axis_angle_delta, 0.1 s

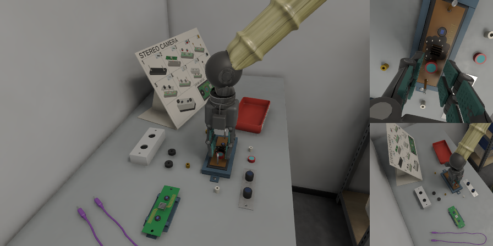R 782 -93 60, 0 0 -100, -99 -17 0, 35. Camera 609 433 498, 40 -74 -54, -89 -45 -5

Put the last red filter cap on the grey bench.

position: 0.0 0.0 -1.3; rotation: 0.16 -0.95 0.26 0.1
